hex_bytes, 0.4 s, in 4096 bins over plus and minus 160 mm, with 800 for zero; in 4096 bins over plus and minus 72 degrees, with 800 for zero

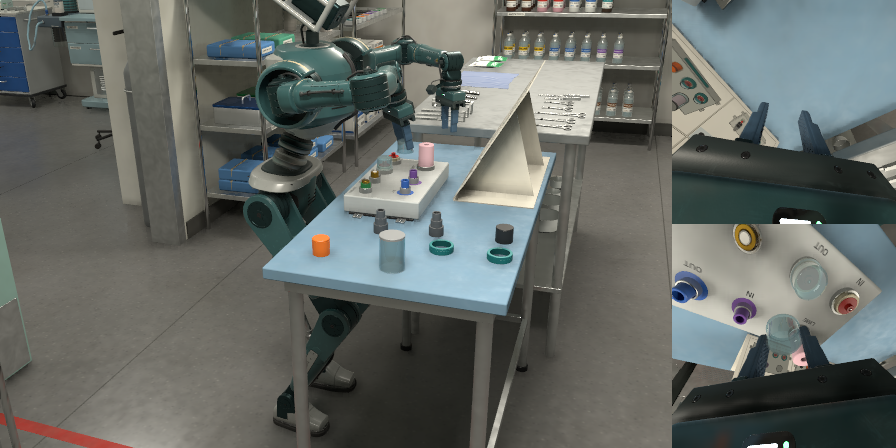R 181 577 1971, 23 97 9, -38 0 93, 43. L 351 614 2268, 0 100 -1, -39 1 92, 43. Base. Camera 728, -1 38 92, 100 3 0

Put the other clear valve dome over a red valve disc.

742C828BF7A280567FA838008008008008008009B9800800800
